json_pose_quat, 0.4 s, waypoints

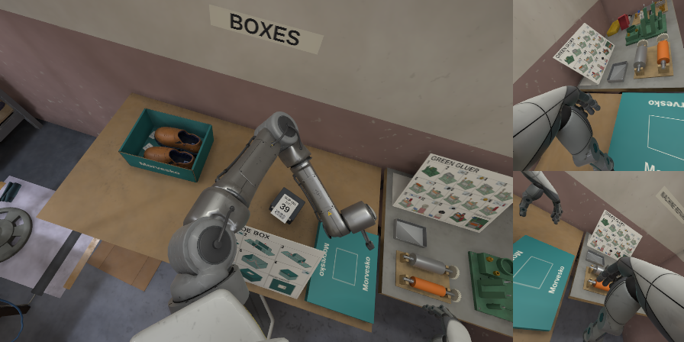R 589 -211 263, -1 0 -100, 89 46 -1, 89, tips 10 -2 134, 25 103 136, 6 103 136, -12 104 131. L 617 135 205, -6 0 -100, -100 -1 6, 89, tips 10 1 133, 25 -104 135, 6 -104 135, -11 -104 131. Base. Camera 118 141 1062, 27 37 -89, 89 -45 9
{"right": {"position": [0.589, -0.211, 0.263], "rotation": [0.005, -0.520, -0.854, 0.001], "gripper": 0.089, "thumb": [0.010, -0.002, 0.134], "index": [0.025, 0.103, 0.136], "middle": [0.006, 0.103, 0.136], "ring": [-0.012, 0.104, 0.131]}, "left": {"position": [0.617, 0.135, 0.205], "rotation": [0.022, 0.711, -0.702, -0.024], "gripper": 0.089, "thumb": [0.010, 0.001, 0.133], "index": [0.025, -0.104, 0.135], "middle": [0.006, -0.104, 0.135], "ring": [-0.011, -0.104, 0.131]}, "base": [0.000, 0.000, 0.000]}

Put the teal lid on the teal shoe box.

{"right": {"position": [0.575, -0.185, 0.215], "rotation": [0.000, -0.644, -0.765, -0.001], "thumb": [0.010, -0.001, 0.134]}, "left": {"position": [0.603, 0.189, 0.184], "rotation": [0.005, 0.711, -0.703, -0.004], "thumb": [0.010, 0.002, 0.133], "ring": [-0.011, -0.105, 0.132]}}
